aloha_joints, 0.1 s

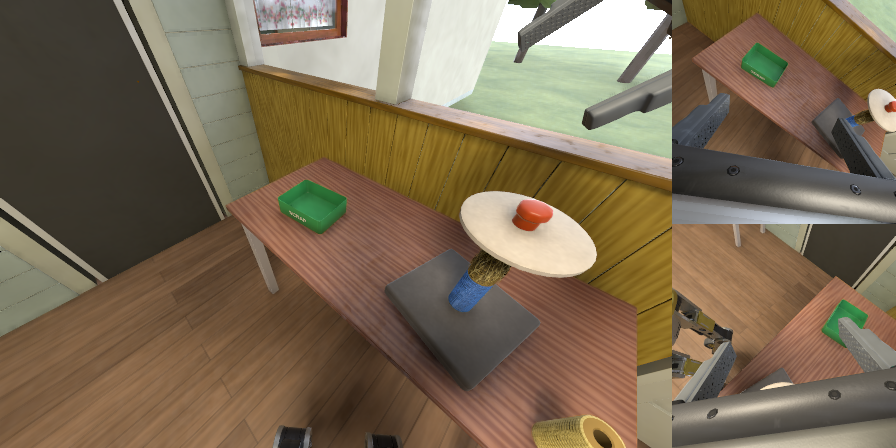R joints 87 61 -41 102 -51 91 -51, 381 -189 560, 9 77 -63, 93 15 33, 110. L joints 45 93 21 123 -63 91 34, 305 305 602, 71 -33 -62, -29 -94 18, 110. Torso joints 425. Base. Head 3 44. Camera 122 5 601, 71 4 -70, 6 -100 0
[0.784, 1.617, 0.364, 2.151, -1.093, 1.583, 0.594, 1.00, 1.518, 1.072, -0.721, 1.788, -0.884, 1.585, -0.886, 1.00, 0.425, 0.000, 0.000, 0.000, 0.061, 0.775]

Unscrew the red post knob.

[0.785, 1.616, 0.364, 2.153, -1.094, 1.583, 0.595, 1.00, 1.518, 1.071, -0.721, 1.788, -0.884, 1.586, -0.886, 1.00, 0.424, 0.000, 0.000, -0.124, 0.064, 0.773]
